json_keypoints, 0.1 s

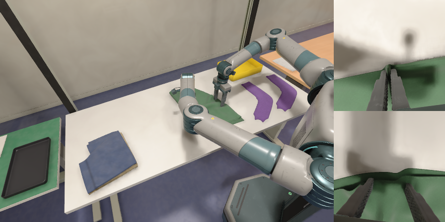R 548 -302 19, 1 1 -100, -82 57 0, 68. L 685 -113 25, 0 0 -100, 81 -58 0, 8. Base. Camera 284 621 886, 44 -56 -71, -84 -54 -9
{"right": {"points": [546.7, -303.7, 139.4, 584.3, -327.1, 19.5, 512.1, -277.3, 19.3]}, "left": {"points": [684.5, -113.4, 144.7, 695.9, -121.2, 24.7, 673.4, -105.2, 24.7]}, "base": [0.0, 0.0, 0.000]}

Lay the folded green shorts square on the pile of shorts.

{"right": {"points": [540.4, -315.9, 146.1, 583.3, -328.2, 26.4, 507.9, -283.3, 26.9]}, "left": {"points": [684.3, -113.3, 144.7, 694.4, -120.3, 24.7, 674.7, -106.2, 24.7]}, "base": [0.0, -0.1, 0.000]}
